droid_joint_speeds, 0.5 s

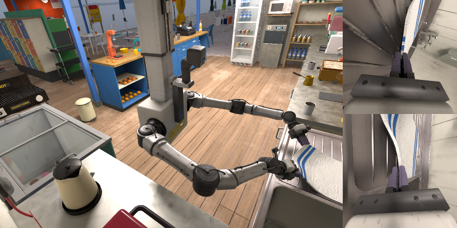R joints 84 19 -93 71 48 -27 -38, 748 5 951, 73 52 -45, 45 13 88, 3. L joints 72 33 -60 49 111 -48 -143, 785 264 950, 59 -66 -47, 32 -34 88, 4. Torso joints 246. Base. Camera 574 -806 1712, -46 71 -53, 86 51 -7

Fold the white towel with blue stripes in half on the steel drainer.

[0.37, 0.00, -0.03, 0.15, 0.60, -0.56, -0.08, 1.00, 0.37, 0.31, -0.38, 0.54, -0.36, -0.12, 1.25, 0.99, -0.002, 0.000, 0.000, 0.000]
